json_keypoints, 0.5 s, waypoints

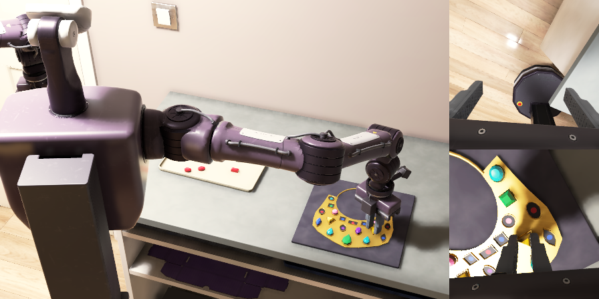R 176 -699 29, 0 0 -100, -77 -64 0, 16. L 477 193 200, 0 0 -100, 0 -100 0, 110. Base. Camera -1090 -348 1320, 78 2 -63, 0 -100 -3
{"right": {"points": [176.1, -698.6, 148.7, 190.3, -687.1, 28.8, 162.6, -710.1, 28.7]}, "left": {"points": [477.2, 193.1, 320.4, 477.0, 128.3, 200.3, 476.9, 258.3, 200.5]}, "base": [0.0, 0.0, 0.000]}

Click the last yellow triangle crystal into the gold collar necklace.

{"right": {"points": [176.3, -699.0, 150.0, 195.9, -682.6, 30.1, 156.6, -715.1, 30.0]}, "left": {"points": [477.0, 193.3, 320.2, 477.0, 128.3, 200.2, 476.9, 258.3, 200.3]}}
